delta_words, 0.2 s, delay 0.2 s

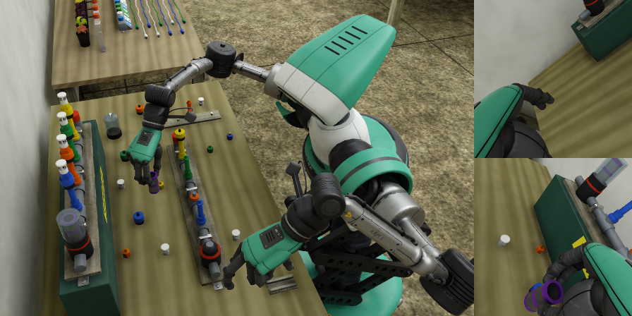R -237 862 889, 0 100 -5, -42 -5 -91, 21, tips 15 27 124, 24 64 125, 6 64 125, -10 42 56, -22 42 51. L 38 729 494, 0 100 0, 96 0 27, 96, tips 15 12 123, 24 -105 124, 6 -106 125, -10 -40 66, -21 -39 59. Base. Camera 1001, 0 67 75, 100 1 0

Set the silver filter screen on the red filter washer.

R right 57 up 13 near 79 cw 8 close 15t502519494i498490497m500490496r500500500l501499501 L right 0t500500500i499500500m500500500r500500500l500500500 B500500500
